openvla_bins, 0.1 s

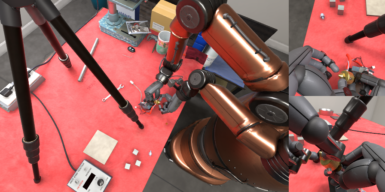R 39 45 693, 4 93 37, -94 16 -31, 0, tips 13 42 101, 19 36 103, 4 30 97, -8 37 47. L 65 29 657, -64 -12 76, 2 -99 -14, 8, tips 15 -25 91, 15 -54 92, 6 -37 62, -8 -34 55. Camera 1466, 6 -41 -91

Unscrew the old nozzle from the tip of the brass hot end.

128 128 128 128 129 130 0 128 128 128 128 128 128 128 128 128 128 128 128 128 129 128 128 129 130 24 128 128 128 128 128 128 128 128 128 128 128 128
